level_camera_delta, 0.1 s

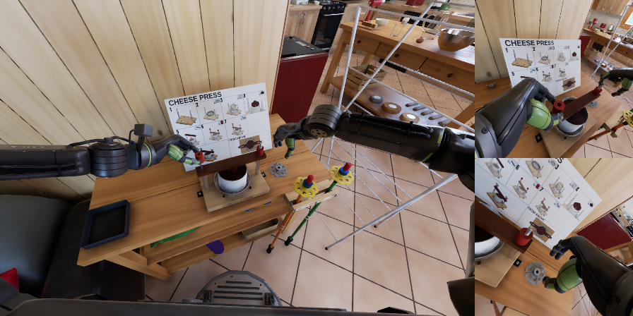R 167 451 435, 2 100 0, -34 0 94, 47, tips 15 16 124, 24 78 125, 7 78 126, -10 40 66, -21 39 60. L -124 394 347, 73 68 5, 8 -2 -100, 10, tips 17 -29 125, 16 -61 126, 7 -45 62, -10 -43 56, -22 -42 50. Base. Head 2 49. Camera 603, 0 75 66, 100 0 0

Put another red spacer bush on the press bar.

R500500500500500500501t500500500i500500500m500500500r500500500l500500500 L500500500500500500490t501485496i502514496m500501501r500501500l501500500 B500500500 E499500
